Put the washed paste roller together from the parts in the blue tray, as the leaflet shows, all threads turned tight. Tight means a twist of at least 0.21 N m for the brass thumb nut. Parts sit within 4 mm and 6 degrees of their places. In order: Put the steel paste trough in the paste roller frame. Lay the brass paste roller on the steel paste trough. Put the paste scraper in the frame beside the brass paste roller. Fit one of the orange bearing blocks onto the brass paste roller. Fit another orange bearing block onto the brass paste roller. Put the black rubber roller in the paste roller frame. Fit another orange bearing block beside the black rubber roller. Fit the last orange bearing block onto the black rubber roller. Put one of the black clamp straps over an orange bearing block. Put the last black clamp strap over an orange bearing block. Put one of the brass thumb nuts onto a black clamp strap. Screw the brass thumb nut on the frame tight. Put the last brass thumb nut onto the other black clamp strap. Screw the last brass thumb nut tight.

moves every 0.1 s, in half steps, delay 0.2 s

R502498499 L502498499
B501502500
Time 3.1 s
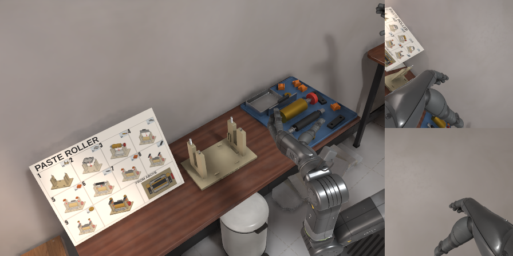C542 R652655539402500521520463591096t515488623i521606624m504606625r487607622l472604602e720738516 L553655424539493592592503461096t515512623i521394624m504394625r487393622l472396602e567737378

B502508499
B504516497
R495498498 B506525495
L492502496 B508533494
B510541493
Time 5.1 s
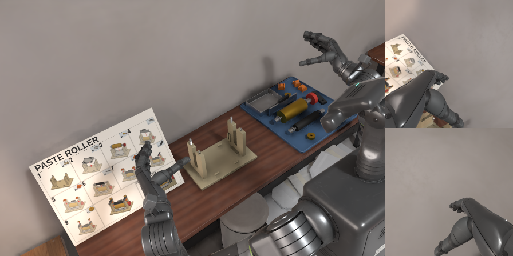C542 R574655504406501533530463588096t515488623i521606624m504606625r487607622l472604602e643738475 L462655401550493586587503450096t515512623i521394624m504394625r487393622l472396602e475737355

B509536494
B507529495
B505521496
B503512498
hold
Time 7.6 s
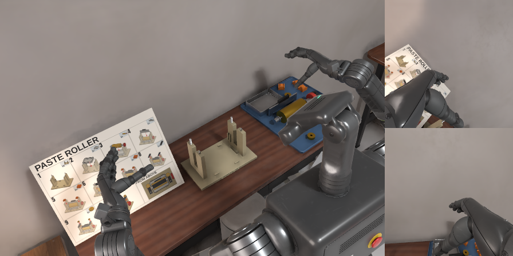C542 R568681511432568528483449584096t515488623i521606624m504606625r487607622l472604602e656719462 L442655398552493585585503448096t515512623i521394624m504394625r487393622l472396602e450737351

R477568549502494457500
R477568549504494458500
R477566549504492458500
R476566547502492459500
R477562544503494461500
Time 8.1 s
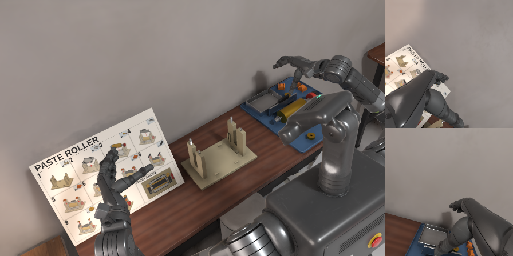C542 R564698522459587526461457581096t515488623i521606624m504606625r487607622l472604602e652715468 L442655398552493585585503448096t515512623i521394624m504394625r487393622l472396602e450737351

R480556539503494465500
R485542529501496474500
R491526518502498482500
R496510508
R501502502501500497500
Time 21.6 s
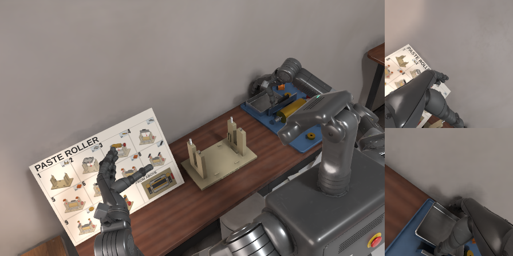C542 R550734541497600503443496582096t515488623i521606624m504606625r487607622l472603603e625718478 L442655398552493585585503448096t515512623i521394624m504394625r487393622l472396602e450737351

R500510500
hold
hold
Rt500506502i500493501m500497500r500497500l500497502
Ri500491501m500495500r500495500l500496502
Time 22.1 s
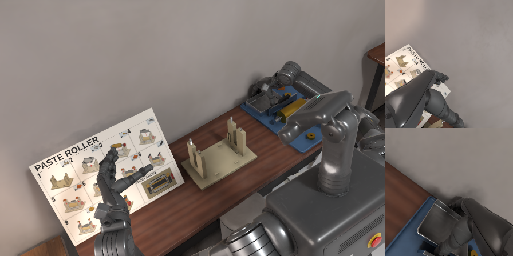C542 R550737541498600503443496582096t515487623i521606624m504606625r487607622l472603603e625719478 L442655398552493585585503448096t515512623i521394624m504394625r487393622l472396602e450737351

Ri500493501m500495500l500496502
Rt500501500i500499501m500495500r500495500l500498501
Rm500495500r500495500
Rt500513504i500489502m500498501r500493500l499499501
Rt501527505i500482502m500495501r500498500
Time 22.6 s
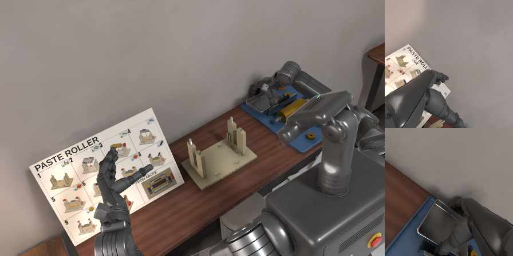C542 R550737541498600503443496582096t515486622i521602625m504600625r487600622l473597606e625719478 L442655398552493585585503448096t515512623i521394624m504394625r487393622l472396602e450737351

R503498497t501539505i499478502m500492501r500496501
Ri499480501m500492500r500495501
Rt501539504i499477501m500490500l500498501
hold
hold
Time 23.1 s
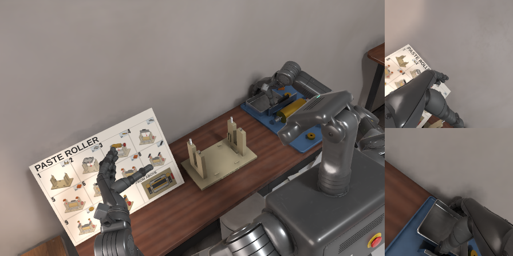C542 R550737541498600503443496582096t515489623i521600625m504600626r487600621l472595607e625719478 L442655398552493585585503448096t515512623i521394624m504394625r487393622l472396602e450737351

R502488499
R502476499
R499458498
R498444494
R490432482
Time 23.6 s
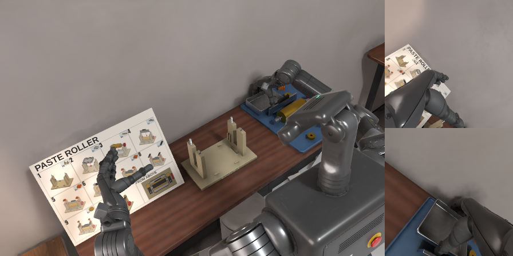C542 R550734541498600503443496582096t515489623i521599625m504600626r487600622l472593608e624717478 L442655398552493585585503448096t515512623i521394624m504394625r487393622l472396602e450737351

R479424469
R463420449
R454422436
R449422427499502498500
R446422426497502499500t499538504r501495501e448462516
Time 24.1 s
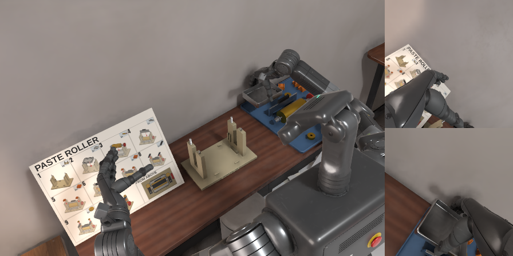C542 R545719534497600503443496582096t515489623i521599625m504600626r487600622l472593608e621713481 L442655398552493585585503448096t515512623i521394624m504394625r487393622l472396602e450737351

R446422426
R446422426
R445426424e443450512
R444432420498502501500e455432512
R440444415e465418510
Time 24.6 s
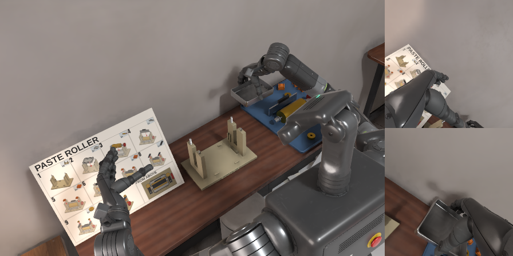C542 R530699515498600503444497583096t515489623i521599625m504600626r487600622l472593608e605702485 L442655398552493585585503448096t515512623i521394624m504394625r487393622l472396602e450737351

R437454412e466414506
R436468408e462416501
R436478408498502501500e458420496
R432492405e456418490
R432500405498502501500e450422484
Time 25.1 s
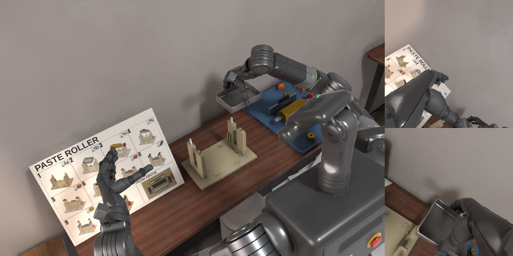C542 R515690493498600502446497584096t515489623i521599625m504600626r487600622l472593608e596682486 L442655398552493585585503448096t515512623i521394624m504394625r487393622l472396602e450737351

R432506405e441436478
R435510406497500499500e434452475
R441518417e439456473
R453526432498502501500e450458473
R473528459e476476485
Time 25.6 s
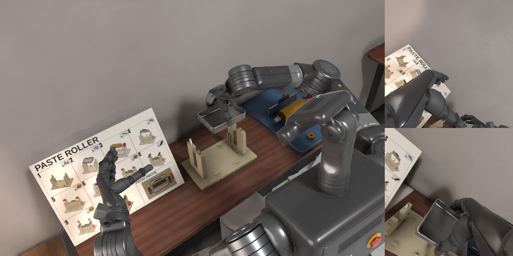C542 R498693471499600501446499584096t515489623i521599625m504600626r487600622l472593608e582668480 L442655398552493585585503448096t515512623i521394624m504394625r487393622l472396602e450737351

R491528482e490496495
R501516497
hold
hold
hold
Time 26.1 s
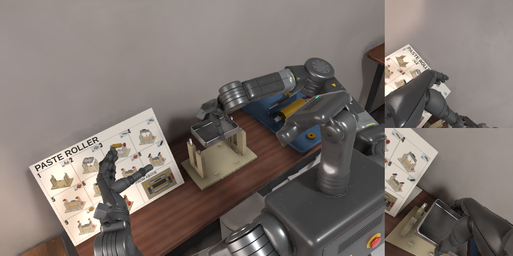C542 R494698466498600500447499585096t515489623i521599625m504600626r487600622l472593608e579665479 L442655398552493585585503448096t515512623i521394624m504394625r487393622l472396602e450737351

hold
hold
R504496501
hold
R506496500
hold
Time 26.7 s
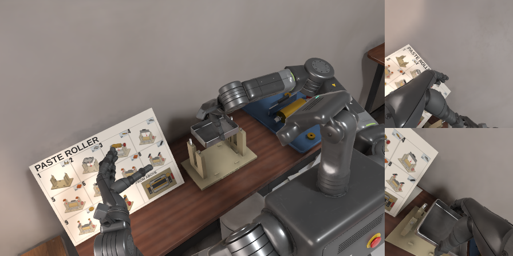C542 R494698466498600500447499585096t515489623i521599625m504600626r487600622l472593608e579665479 L442655398552493585585503448096t515512623i521394624m504394625r487393622l472396602e450737351

hold
hold
R503504501501498497500
R503514501502496495500
R503540501502496495500
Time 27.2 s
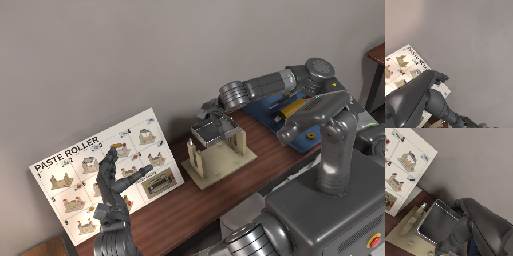C542 R495698466499600500447499585096t515489623i521599625m504600626r487600622l472593608e580665479 L442655398552493585585503448096t515512623i521394624m504394625r487393622l472396602e450737351

R502564499
R504580499
R504584499
R504584499e498544505
R502580499e497540503
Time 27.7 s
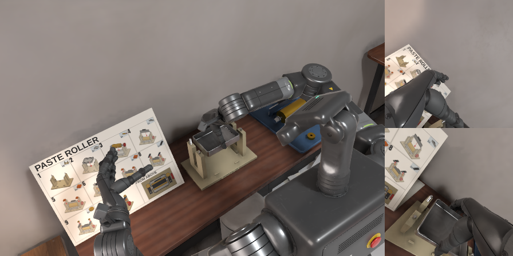C542 R495714466501600501445499584096t515489623i521599625m504600626r487600622l472593608e579674480 L442655398552493585585503448096t515512623i521394624m504394625r487393622l472396602e450737351

R502560499e498526501
R504540499e498522501
R504516499
hold
hold
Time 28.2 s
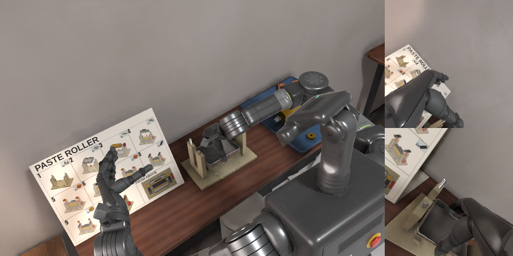C542 R495728466501600501445500584096t515489623i521599625m504600626r487600622l472593608e579681481 L442655398552493585585503448096t515512623i521394624m504394625r487393622l472396602e450737351

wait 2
R502502499501500497500
R502506499502500495500
R502512499504502492500t499537504i501477502r500495501
R502516499506502492500
R504516499
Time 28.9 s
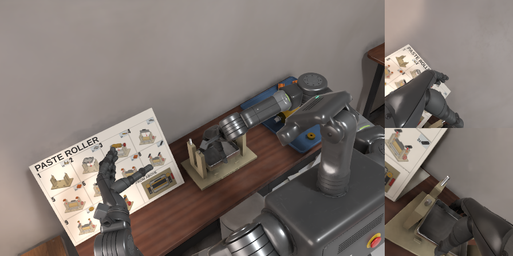C542 R495729466504600503446500584096t515489623i521599625m504600626r487600622l472593608e578681481 L442655398552493585585503448096t515512623i521394624m504394625r487393622l472396602e450737351

R504514499
R504510499
R502510499
R499506498
R499502496
